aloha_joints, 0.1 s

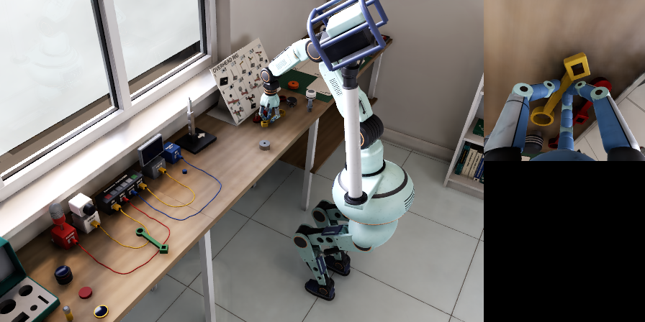R joints 11 22 103 2 43 -5, 462 -97 25, 1 -1 -100, 99 -13 1, 7, tips 0 -15 145, 5 8 143, -4 8 142. Torso joints 145. Base. Camera -505 1546 1309, 44 -64 -63, -83 -57 0
[0.196, 0.392, 1.793, 0.042, 0.752, -0.093, 0.05, 0.000, -0.015, 0.145, 0.005, 0.008, 0.143, -0.004, 0.008, 0.142, 0.145, 0.000, 0.000, 0.000]

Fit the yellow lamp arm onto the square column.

[0.190, 0.338, 1.748, 0.037, 0.850, -0.142, 0.34, 0.000, 0.025, 0.111, -0.032, -0.018, 0.093, 0.031, -0.018, 0.095, 0.145, 0.000, 0.000, 0.000]
